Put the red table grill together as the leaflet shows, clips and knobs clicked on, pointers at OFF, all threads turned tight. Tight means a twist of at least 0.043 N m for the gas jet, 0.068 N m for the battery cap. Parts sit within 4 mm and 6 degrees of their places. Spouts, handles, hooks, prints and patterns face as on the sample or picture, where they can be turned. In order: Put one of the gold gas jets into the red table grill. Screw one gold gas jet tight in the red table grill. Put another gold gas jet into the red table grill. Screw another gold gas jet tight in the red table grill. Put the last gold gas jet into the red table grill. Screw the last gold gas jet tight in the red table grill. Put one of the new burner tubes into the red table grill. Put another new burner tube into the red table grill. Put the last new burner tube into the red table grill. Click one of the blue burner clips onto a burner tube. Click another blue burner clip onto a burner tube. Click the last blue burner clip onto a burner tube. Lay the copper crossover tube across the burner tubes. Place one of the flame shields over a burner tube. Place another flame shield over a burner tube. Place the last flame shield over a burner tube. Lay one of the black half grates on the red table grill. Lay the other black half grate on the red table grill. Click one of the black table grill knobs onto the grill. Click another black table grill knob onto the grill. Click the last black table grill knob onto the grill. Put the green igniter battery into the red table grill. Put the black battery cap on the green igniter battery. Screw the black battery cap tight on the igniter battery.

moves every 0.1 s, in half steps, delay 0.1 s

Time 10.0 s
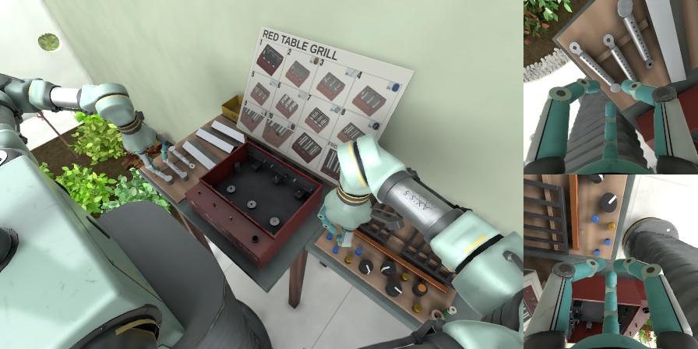C550 R536641321500600500414500449014t500482645i511507645m489507645e559573255 L404648394507599509570489570037t500527647i523487646m477487646e331580387

R521538482500464500500 L470536506501470496500
R519538483500464500500 L480528503501480497500
R520536485500464500500 L490518501499488498500
R520532485500464500500 L496510499500494500500
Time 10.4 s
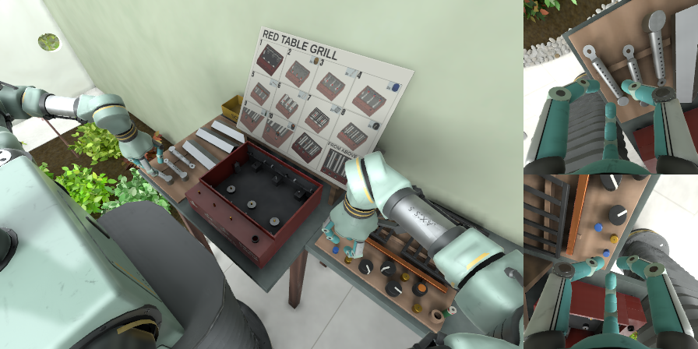C550 R540648319500600500427500431022t500480646i516509646m484509646e559576252 L400654395507599510559488580038t500527647i523487646m477487646e327580384

R520528485500466500500
R518526485500470500500
R513522487500474500500
R508516491502482499500
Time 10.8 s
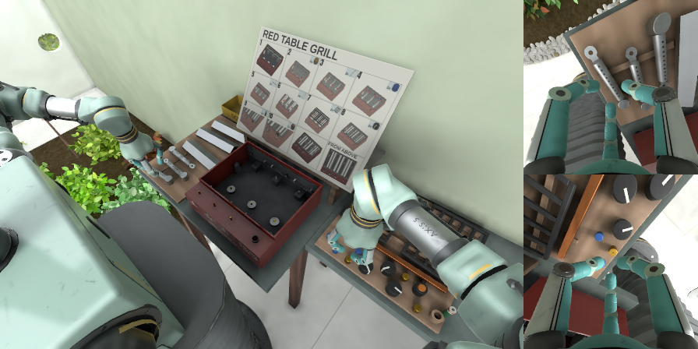C550 R543653317500600500442499418022t500480646i516509646m484509646e560577250 L400655396507599510558488581038t500527647i523487646m477487646e327580384

R504512494502490499500
hold
hold
hold
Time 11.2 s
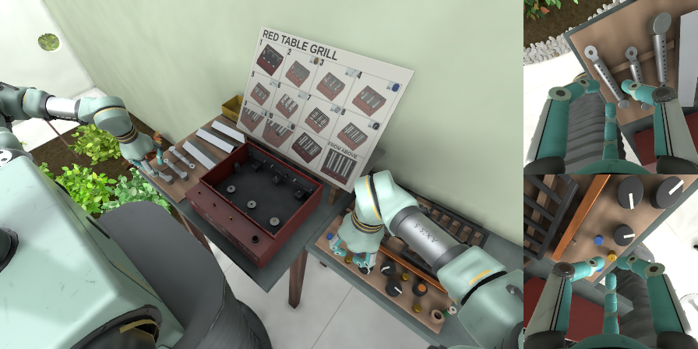C550 R544655316500600500446500416022t500480646i516509646m484509646e560578250 L400655396507599510558488581038t500527647i523487646m477487646e328580384

hold
hold
R500496494 L501496496
L500494494
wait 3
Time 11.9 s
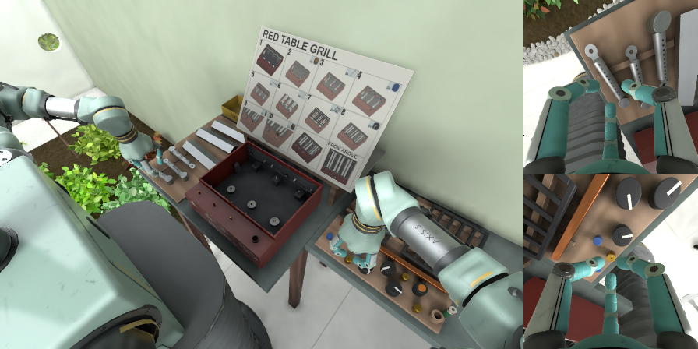C550 R544655316500600500446500416022t500480646i516509646m484509646e560578249 L400655395507599510558488581038t500527647i523487646m477487646e327580384

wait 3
R499502496
R497510497
R497518497
R499524496
R499526496
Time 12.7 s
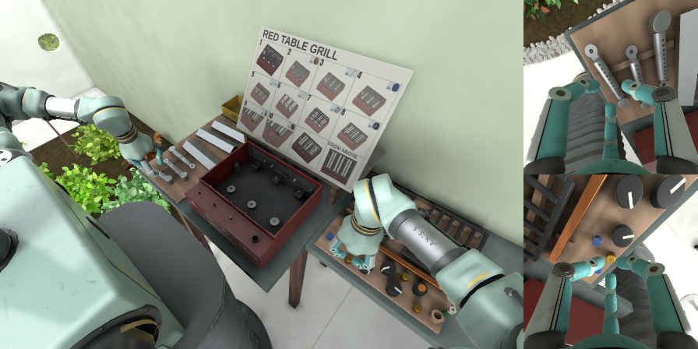C550 R544658316500600500446500416022t500480646i516509646m484509646e560580250 L400655395507599510558488581038t500527647i523487646m477487646e327580384

R499528498
R499524498
R499520498
R499512498
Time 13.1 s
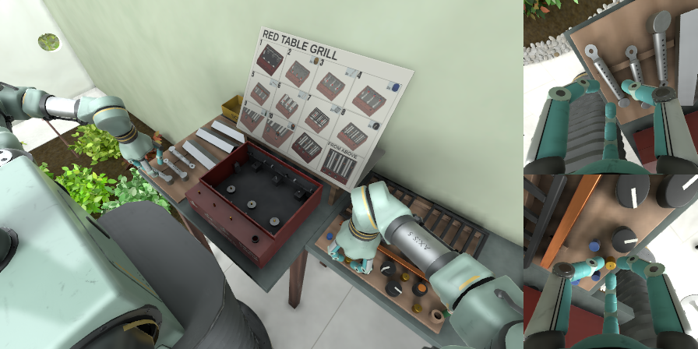C550 R544663316500600500446500416022t500480646i516509646m484509646e559583250 L400655395507599510558488581038t500527647i523487646m477487646e327580384

R499508498
R499504498
hold
hold
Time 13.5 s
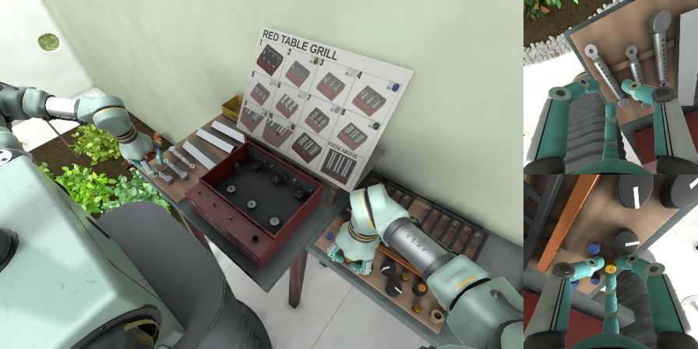C550 R544664316500600500446500416022t500480646i516509646m484509646e559584250 L400655395507599510558488581038t500527647i523487646m477487646e327580384

Rt500504500i497498500m503498500
Rt500505500i496498500m504498500
Rt500505500i496498500m504498500
Rt500505500i496498500m504498500
Rt500499500i501500500m504498500
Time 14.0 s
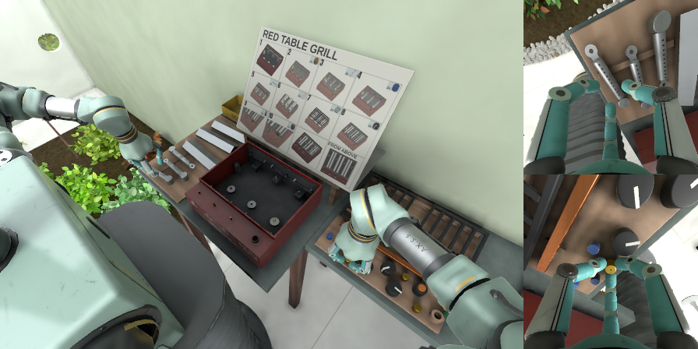C550 R544664316500600500446500416014t500485647i513508647m487507647e559584250 L400655395507599510558488581038t500527647i523487646m477487646e327580384

Rt500502499i497498499m503498499
Rt500508496i490494495m508495495
Rt500511495i487493493m510494493
hold
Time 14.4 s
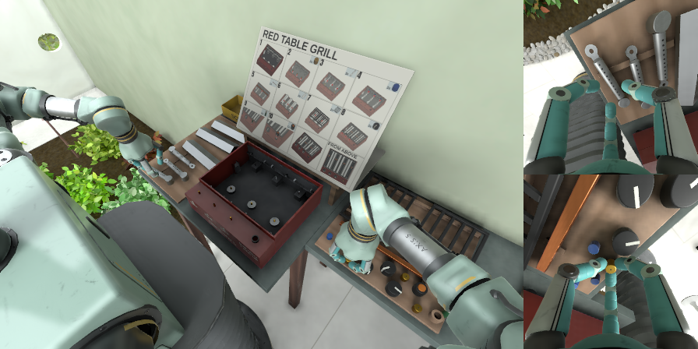C550 R544664316500600500446500416012t500486646i512507647m489506646e559584250 L400655395507599510558488581038t500527647i523487646m477487646e327580384

Rt500509496
hold
Ri489493494
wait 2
R499494498
R499492498
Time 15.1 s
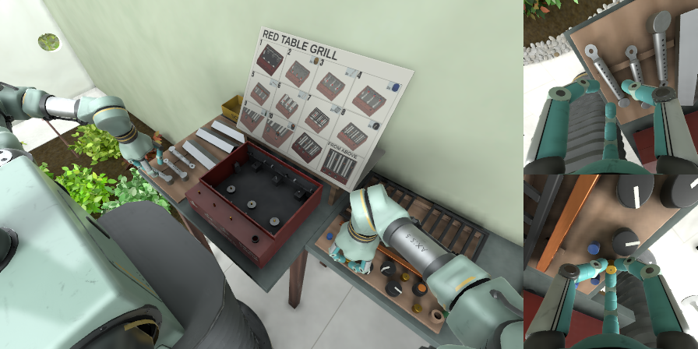C550 R544664316500600500446500416011t500486646i512508646m489506646e559583250 L400655395507599510558488581038t500527647i523487646m477487646e327580384

R499486498
R499480496
R501468496
R499456498500498500500
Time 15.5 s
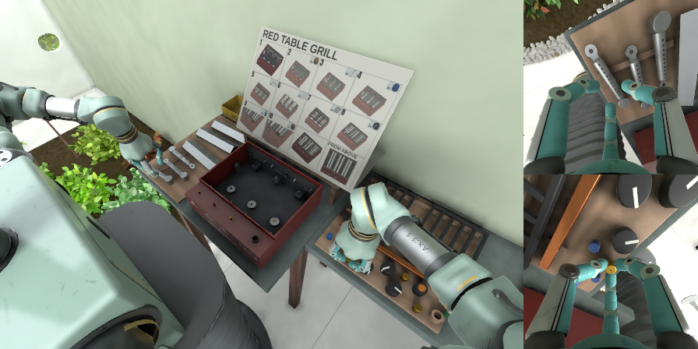C550 R544662316500600500446500416011t500486646i512508646m489506646e560582250 L400655395507599510558488581038t500527647i523487646m477487646e327580384

R496442501500494500500
R486434509500488500500
R465430522500470500500
R442428541500448500500
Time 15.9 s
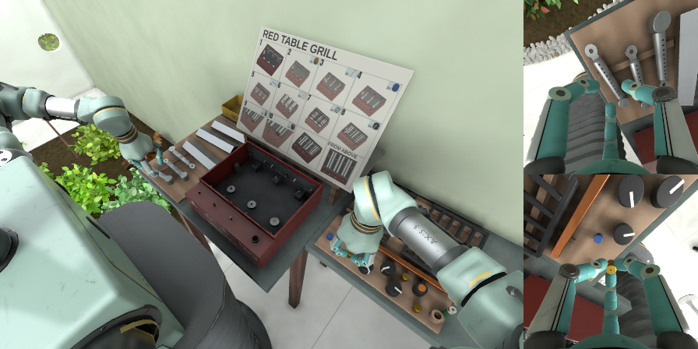C550 R542650318500600500452500412011t500486646i512508646m489506646e560576251 L400655395507599510558488581038t500527647i523487646m477487646e327580384

R417432560498424501500i489492493m510495495
R399438575500406500500
R385452584500394500500e464450624
R381464585500390500500
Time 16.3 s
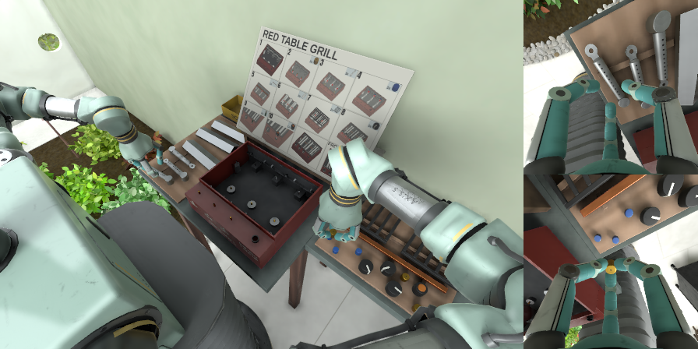C550 R528641328500600500495500400011t500486646i512507646m489506646e556567268 L400655395507599510558488581038t500527647i523487646m477487646e327580384

R381478585500390500500t500510495i488491493m512494494
R381490585500390500500t500511494i486490491m513493492
R381502585501390502500t500512493i485490490m515493491
R381510585501390502500t500512494m514493492
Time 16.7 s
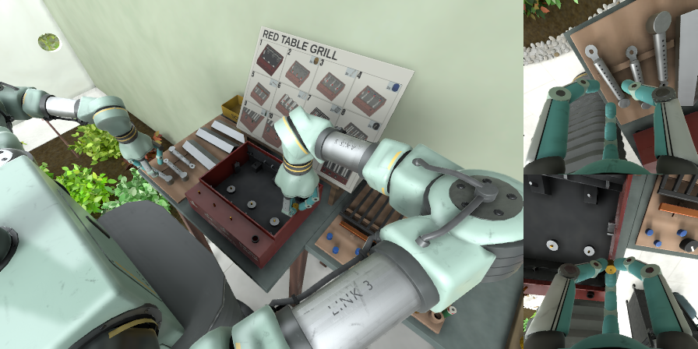C550 R504637346500600499566499425011t500487646i512507646m489506646e544562292 L400655395507599510558488581038t500527647i523487646m477487646e327580384

R381518585503390501500
R381524585503388501500
R381530585503390501500
R386532581501394502500
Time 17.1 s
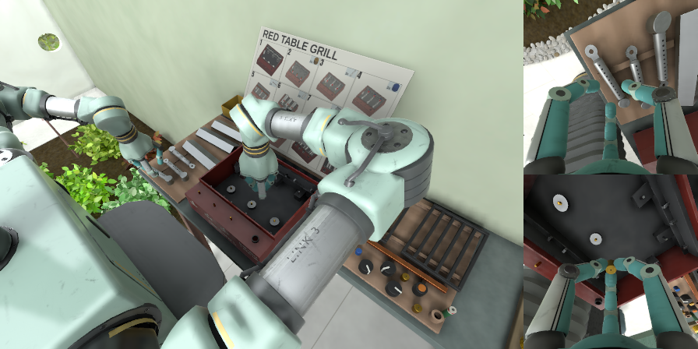C550 R485641360500600499597500476011t500487646i512507646m489506646e527563312 L400655395507599510558488581038t500527647i523487646m477487646e328580384

R400532572503406501500
R418532558503422501500
R445532538502446499500
R469532521502468499500
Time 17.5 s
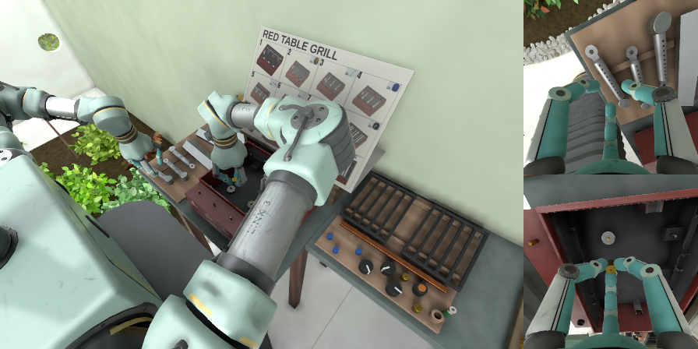C550 R467647373500600499595500530011t500487646i512507646m489506646e511567323 L400655395507599510558488581038t500527647i523487646m477487646e328580385

R487530506 L501496497
R496526499
R499520498
R499514498
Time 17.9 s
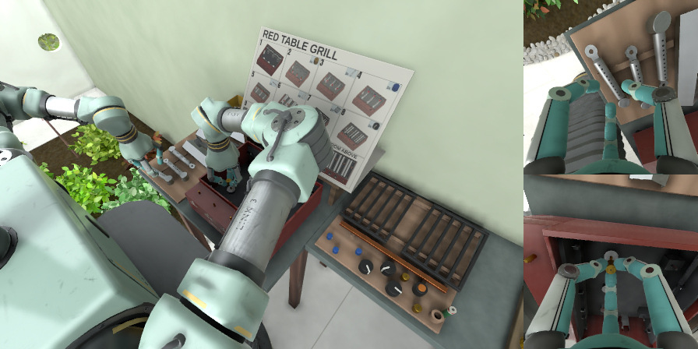C550 R465654375500600500592500539011t500487646i512507646m489506646e509571325 L400655395507599510558488580038t500527647i523487646m477487646e328580385

hold
hold
hold
hold
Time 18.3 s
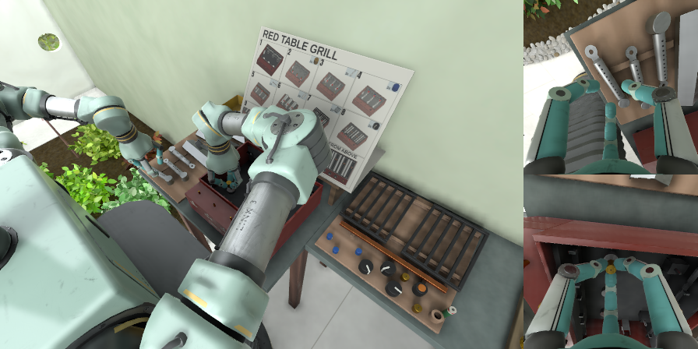C550 R465655375500600500592500539011t500487646i512507646m489506646e509572325 L400655395507599510558488581038t500527647i523487646m477487646e328580385

hold
hold
R502496495
hold
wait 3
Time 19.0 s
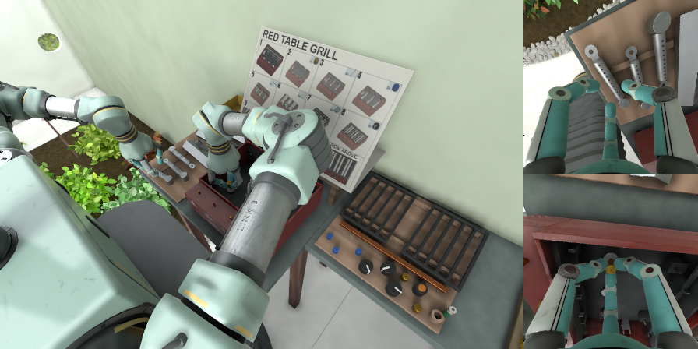C550 R465655375500600500592500539011t500487646i512507646m489506646e509572325 L400655395507599510558488581038t500527647i523487646m477487646e328580385

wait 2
R499500498
R499504498
R499508498
R501508496
R502508495
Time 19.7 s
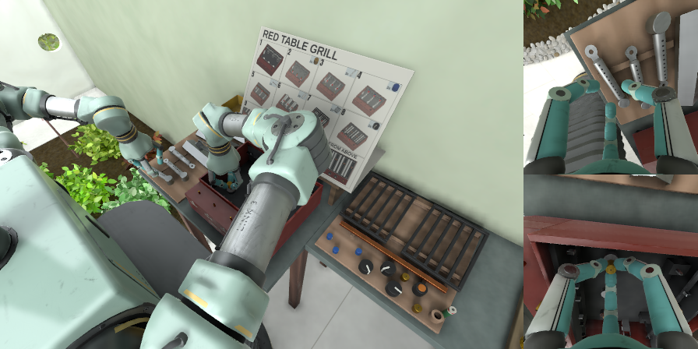C550 R465656375500600500592500539011t500487646i512507646m489506646e509573325 L400655395507599510558488581038t500527647i523487646m477487646e328580385

R501506496
R501506497
R499504498
Ri484490490m513492492
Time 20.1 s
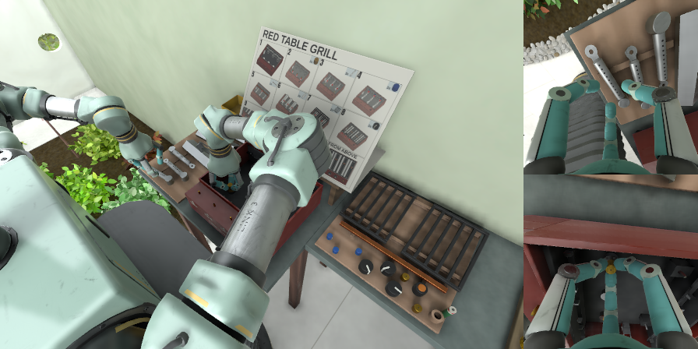C550 R465658375500600500592500539011t500486646i512507646m489506646e509574325 L400655395507599510558488581038t500527647i523487646m477487646e328580385

hold
Rt501510495i487492492m511494494
Rt501508496i489493494m509495496
hold
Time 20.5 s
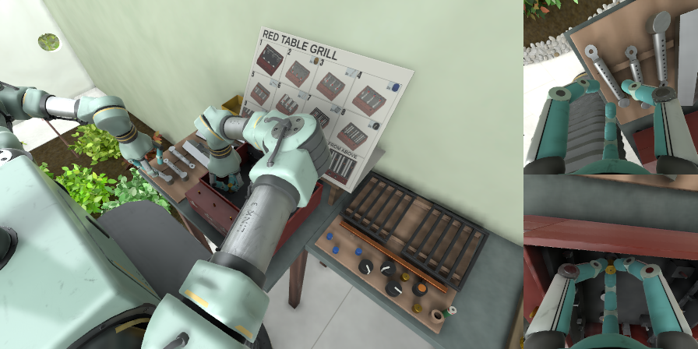C550 R465658375500600500592500539011t500486646i512507646m488506646e509574325 L400655395507599510558488581038t500527647i523487646m477487646e328580385

Rm509495495
R501500497500514500500t501510496i488491493m511494494
R501500497500542500500t501510495m512494493
R501500497499568511500t501511495i487491492m513493493
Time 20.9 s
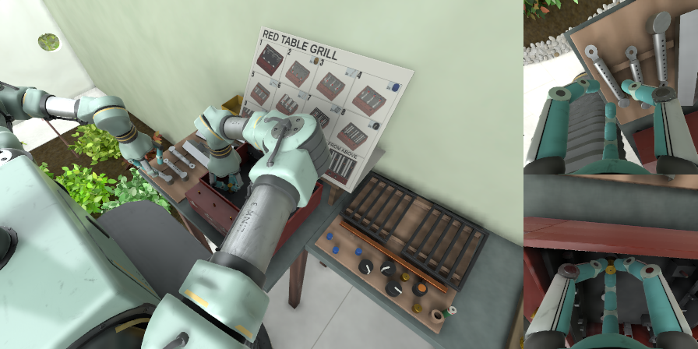C550 R465658375500600500597500525011t500486646i512507646m488506646e509574325 L400655395507599510558488581038t500527647i523487646m477487646e328580385

R505500496500582532500t501512494i485490491m514492492
R505500496500592538500t501514493i483489489m516491490
R505500496495604527500i483488488m517491489e547552469
R501500497486616513500t501515492m517492490
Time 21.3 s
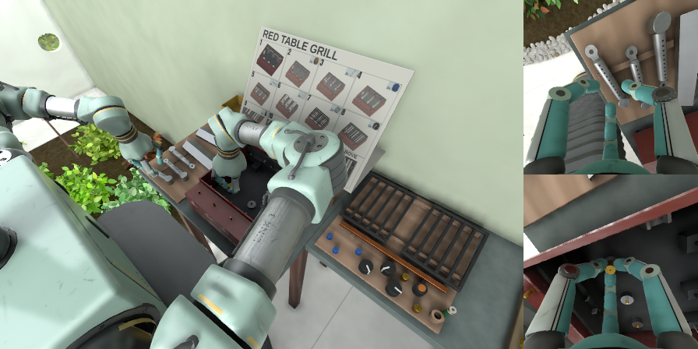C550 R466658374484599503596517477010t500486647i511506645m489505645e518581320 L400655395507599510558488581038t500527647i523487646m477487646e328580385

R499498498479622507500i483489489
R499498498479622505500
R499498498479622505500
R499498498479622505500
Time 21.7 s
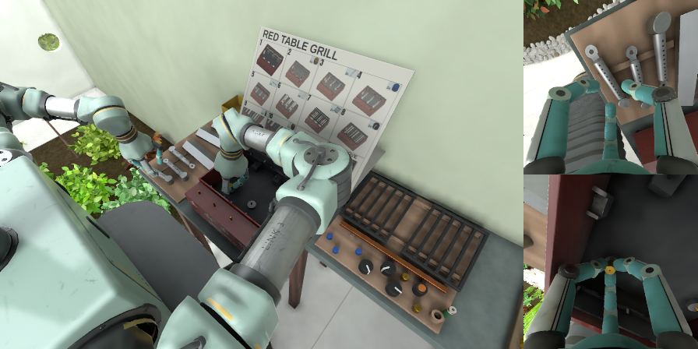C550 R465658374483598503553512416010t500486646i511507645m489506646e519585319 L400655395507599510558488581038t500527647i523487646m477487646e328580384

R501498497479622505500
R501498497479622505500
R499498498479624505500
R499498498479624505500e497532497
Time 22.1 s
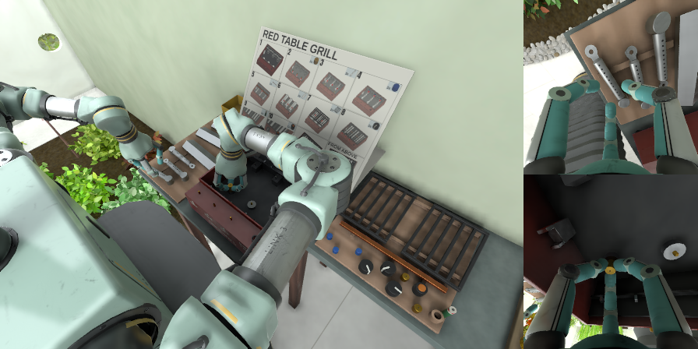C550 R465658375482598504472498404010t500487646i511507645m488507646e519589318 L400655395507599510558488581038t500527647i523487646m477487646e328580384

R501498497479622505500
R501498496479622505500i484488490m518490489
R501498496479622505500
R501498496479622505500
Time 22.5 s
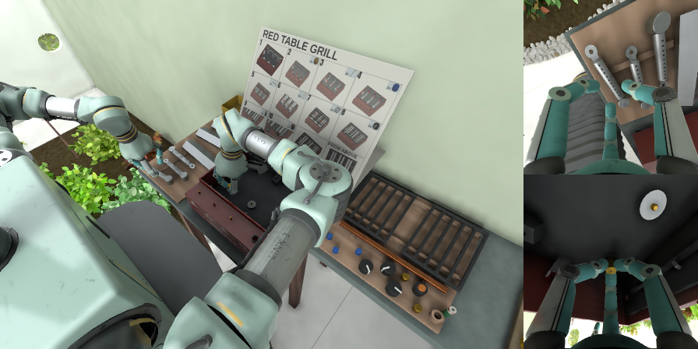C550 R465658375482598504419488442010t500487646i511508646m488507647e519594317 L400655395507599510558488581038t500527647i523487646m477487646e328580384

R499498496479622505500
R499498496477622506500
R499498496477622506500e487536498
R499498496479622505500
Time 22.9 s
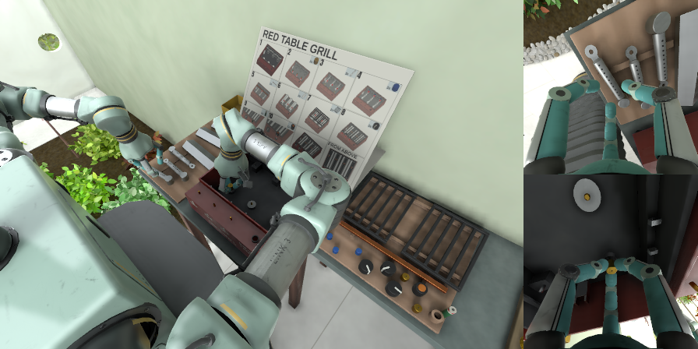C550 R466658375483598504405482524010t500488645i512507647m489507646e519599316 L400655395507599510558488581038t500527647i523487646m477487646e328580384

R499498496479622505500t500512494i482487488m517489488
R499498496482600504500
R499498496489560504500
R499498496496524501500
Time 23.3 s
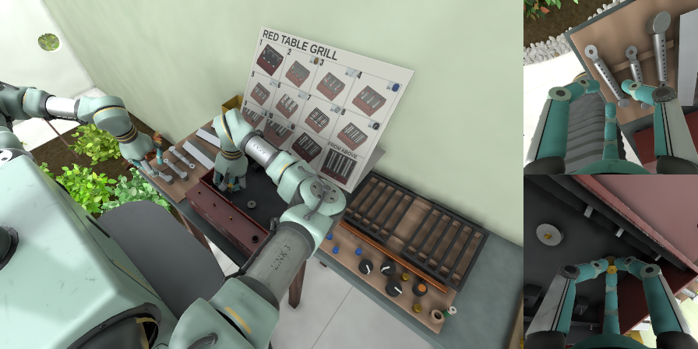C550 R466658375483598503430485570010t500488645i513507647m490507646e517604316 L400655395507599510558488581038t500527647i523487646m477487646e328580384

Ri480489487m516489489
hold
hold
Rt500506497i490494494m508494495
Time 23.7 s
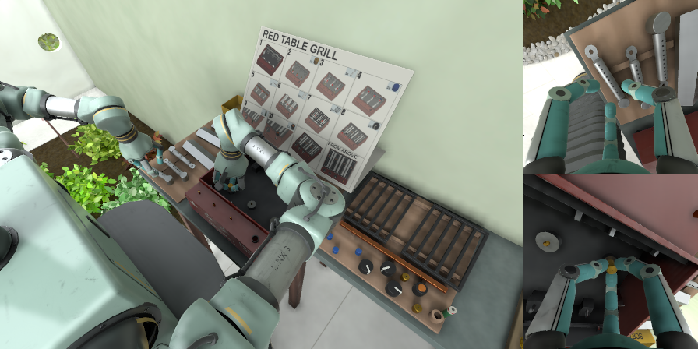C550 R466658375483598504432486572011t500487645i513507647m489507646e517605315 L400655395507599510558488581038t500527647i523487646m477487646e328580384

R499496496t500499500i500499500m501500500
R499496496501496502500t500498500i502500500m499501500
R499496496503490501500t500498500i503501500m498501500
R499496496508454499500t500497500i503502500m498501500
R499496496516414497500
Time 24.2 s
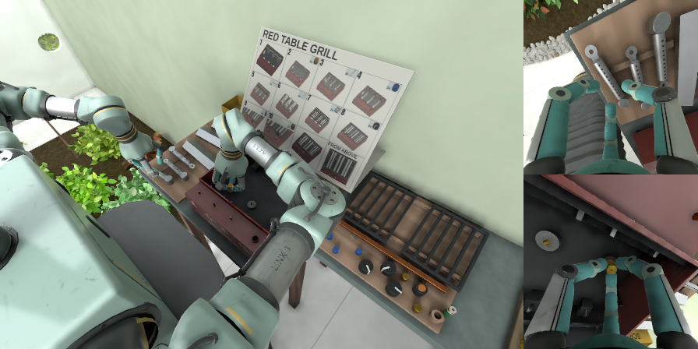C550 R465658374482598504426484565017t500484646i515509647m487509646e517604315 L400655395507599510558488581038t500527647i523487646m477487646e328580384

R501496497521386495500t500498500
R501496497523376494500
R501498497523374494500m498501499
R501498497521374495500t500499501m498501500
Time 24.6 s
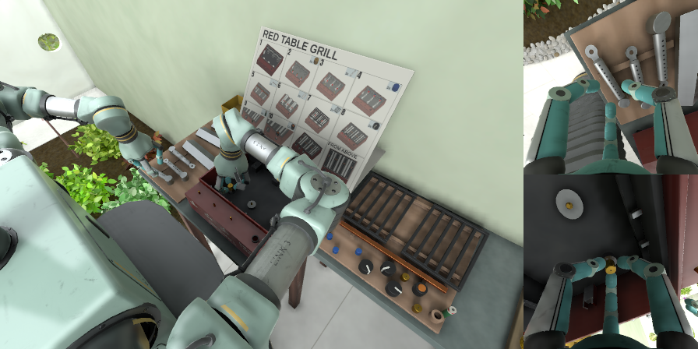C550 R465658374483598504402483487020t500482646i517510647m485509646e519598316 L400655395507599510558488581038t500527647i523487646m477487646e328580384

R501498497521374495500i500500499m498501500
R499496498522374497500t500499500
R499496496524374496500t500499500m499500500
R501496496524374496500m499500500e499482504
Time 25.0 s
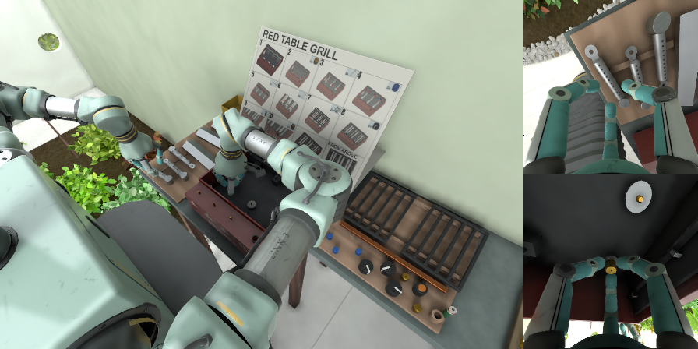C550 R465658375482598504432490427022t500481646i517510646m484510646e519592317 L400655395507599510558488581038t500527647i523487646m477487646e328580385

R501496496523374494500
R501498497523374494500
R499498498523372494500
R499496498522372497500
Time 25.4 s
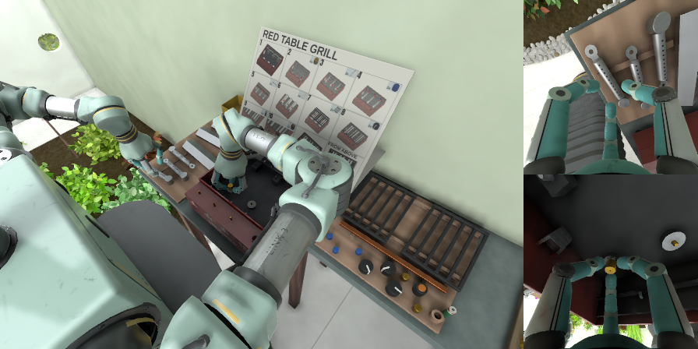C550 R465658375483598504513506401022t500481646i517510646m483510646e519588318 L400655395507599510558488581038t500527647i523487646m477487646e328580385

R499496496521374495500
R501496496523374494500
R501498496524374496500
R501498497524374496500
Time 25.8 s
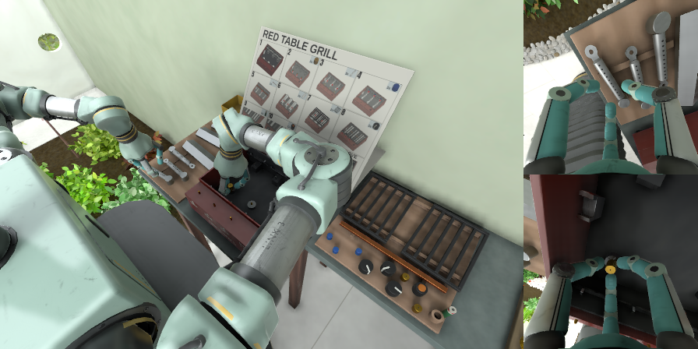C550 R465658374483598504572515433022t500481646i517510646m483510646e519584319 L400655395507599510558488581038t500527647i523487646m477487646e328580385

R499498498522374497500
R499498498523372494500
R501496497523372494500
R501498496523374494500
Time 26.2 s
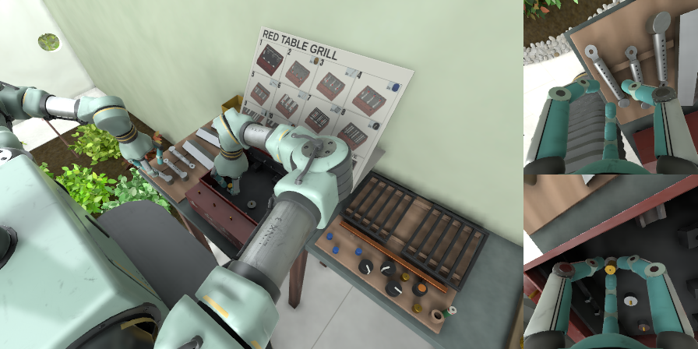C550 R465658375482598504598517506022t500481646i517510646m483510646e518580320 L400655395507599510558488581038t500527647i523487646m477487646e328580385

R501496496521374495500
R501498496521374495500
R499496498521374495500
R499498498522380497500t500504500i497498500m503498500
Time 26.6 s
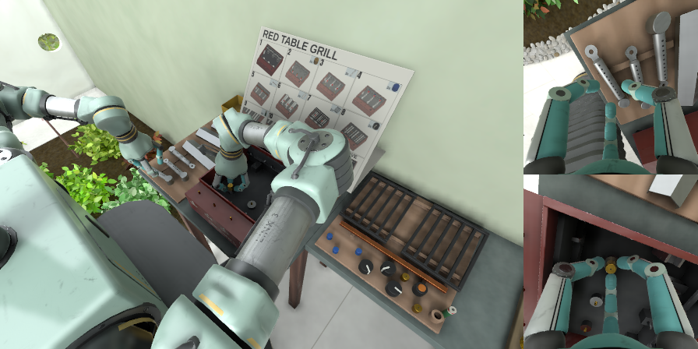C550 R465658374483598503566509575022t500481646i517510646m483510646e518577320 L400655395507599510558488581038t500527647i523487646m477487646e328580385

R499496498516416497500i496498500
Rt500504500i496498500m504497500
Rt500504500i496498500m504497500
R501498496498508501500t500505500i496498500m504497500
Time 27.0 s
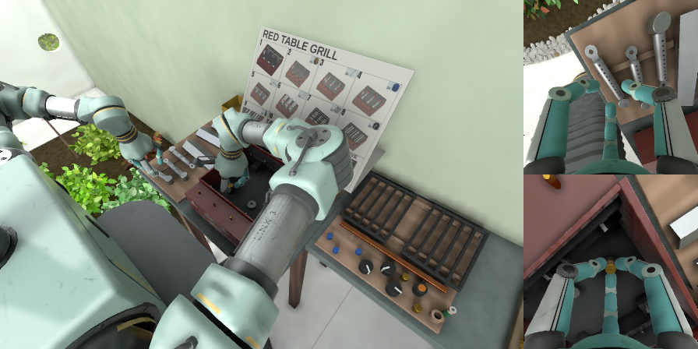C550 R465658375483598504535503594014t500485647i513508647m487508647e517576320 L400655395507599510558488581038t500527647i523487646m477487646e328580385

R501498496492544503500t500502499i497498499m503498499e500514500
R501498497484584503500t500507496i490494494m510494494
R499498498480612505500t500513492i483490489m516490489
R499498496479622505500t500515492i482489488m518489488
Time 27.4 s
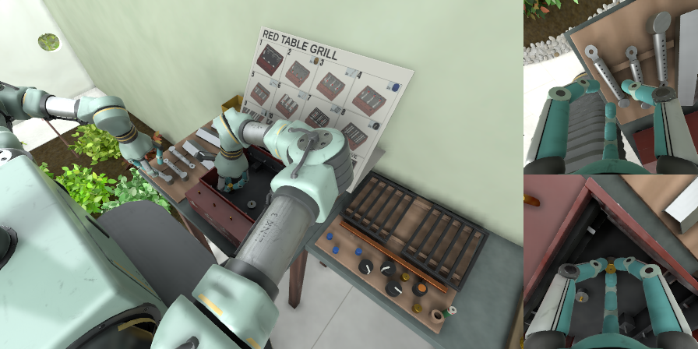C550 R465658375482598503569510572011t500486646i512507646m489507646e518578320 L400655395507599510558488581038t500527647i523487646m477487646e328580385

R499496496479624505500i483490489m517490489
R499496496479624505500m516490489
R499496496479624505500
R499496496479624505500e500524500
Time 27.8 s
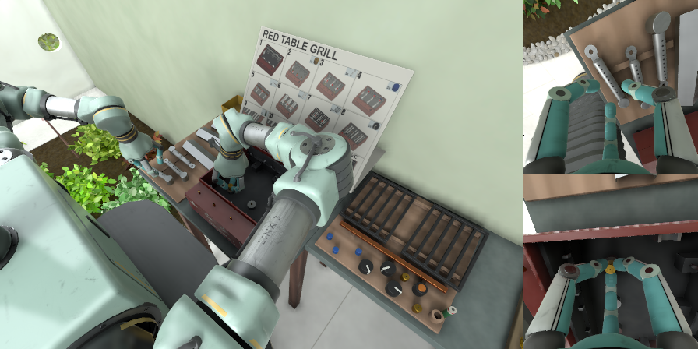C550 R465658375482598504598518503010t500486646i511506645m489507646e518580320 L400655395507599510558488581038t500527647i523487646m477487646e328580384

R499496496479626505500
R499496496479626505500
R499496496477624506500
R499496498477624506500
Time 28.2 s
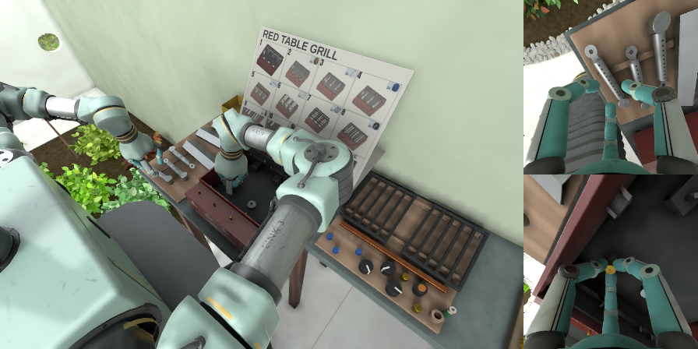C550 R465658375483598504571515431010t500486646i511506645m489507646e519584319 L400655395507599510558488580038t500527647i523487646m477487646e328580384

R499496498477624506500
R499496498479624505500
R499496498479624505500i485491491m516489489
R499496498479624505500e497532497
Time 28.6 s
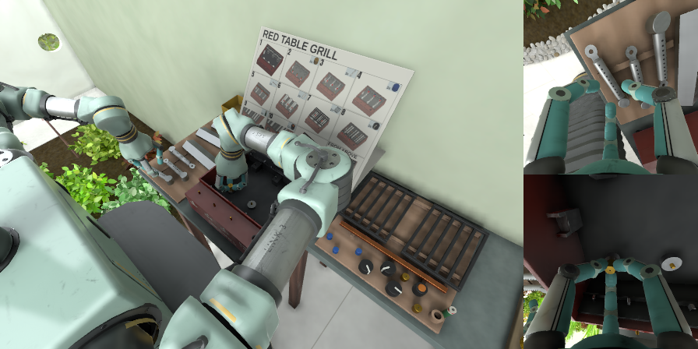C550 R465658375483598504503504400010t500487646i510507645m488507646e519587318 L400655395507599510558488581038t500527647i523487646m477487646e327580384

R499496498479624505500
R499496498477624506500
R499496498479626505500m517488488
R499496496479626505500
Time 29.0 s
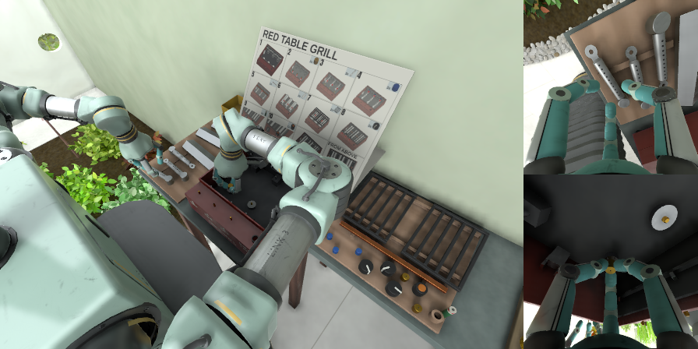C550 R465658375483598504433491426010t500487646i511508645m488507647e519593317 L400655395507599510558488581038t500527647i523487646m477487646e328580385

R499496496479624505500
R499496496479624505500
R499496498479624505500
R499496498479624507500
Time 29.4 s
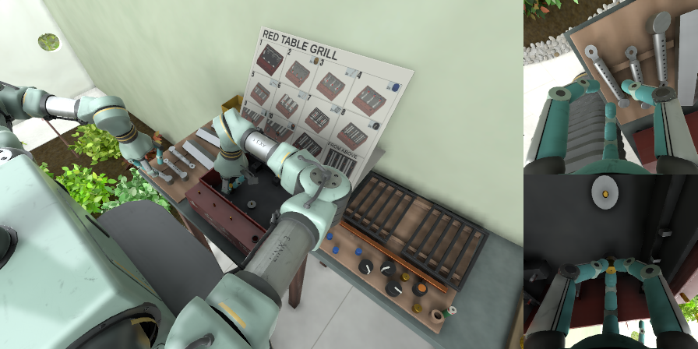C550 R465658374483599504402483505010t500488645i511508646m488507647e519597317 L400655395507599510558488581038t500527647i523487646m477487646e328580385

R499496498479624507500t500512494i485489490m518488487
R499496498479624507500
R499496498479624505500
R499496498479618505500
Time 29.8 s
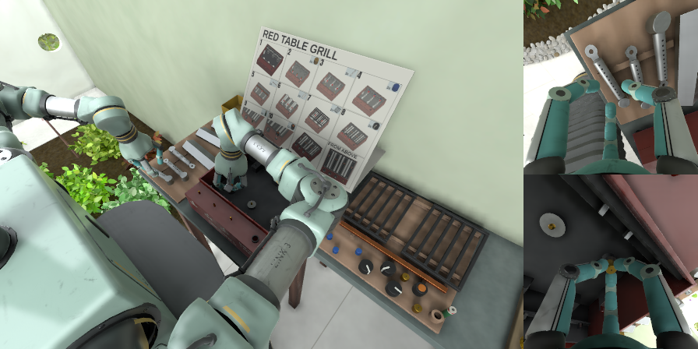C550 R465658375483598504433486573010t500487645i512507646m489507646e517603316 L400655395507599510558488581038t500527647i523487646m477487646e328580385

R499496498486582503500
R501496497492542503500
hold
Ri483490489
